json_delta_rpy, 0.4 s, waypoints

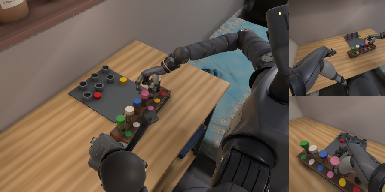R 502 -143 123, -6 53 -85, 99 14 1, 33, tips 15 21 124, 24 68 125, 6 70 125, -10 40 66, -22 39 60. L 333 285 363, -12 -50 -86, -99 10 8, 96, tips 15 12 123, 21 -106 124, 4 -106 125, -13 -107 122, -28 -104 102. Base. Camera 144 569 907, 32 -63 -71, -87 -50 5

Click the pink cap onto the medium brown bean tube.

{"right": {"position": {"x": 0.3, "y": 0.4, "z": 5.1}, "grip": 0.18, "thumb": {"thumb_x": -0.5, "thumb_y": 5.7, "thumb_z": -0.8}, "index": {"index_x": -1.1, "index_y": -3.9, "index_z": -0.8}, "middle": {"middle_x": 0.0, "middle_y": -2.3, "middle_z": -0.7}, "ring": {"ring_x": 0.0, "ring_y": 0.0, "ring_z": -0.5}, "little": {"little_x": 0.2, "little_y": 0.0, "little_z": 0.1}}, "left": {"position": {"x": 0.2, "y": 0.4, "z": -0.4}}, "base": {"forward": 0.1, "left": 0.0, "turn_left": 0.0}}
